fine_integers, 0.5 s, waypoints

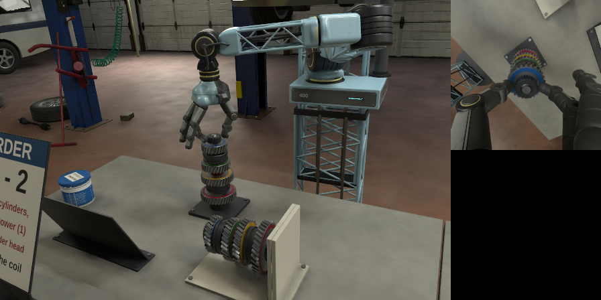R 684 -198 1195, 0 0 -100, 77 -64 0, 47, tips 0 -36 176, 30 95 176, 0 34 178, -30 95 176. Base. Camera 1665 371 1628, -81 -44 -40, -45 89 -7
68394,-19754,119525,28447,13267,-21,4694,0,-3625,17590,3034,9530,17619,0,3399,17812,-3034,9542,17557,0,0,0

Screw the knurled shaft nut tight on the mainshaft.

68365,-19828,119511,20306,23905,-65,5325,0,-3925,17589,3034,12334,15849,0,3755,17782,-3034,12130,15973,-4,0,-5
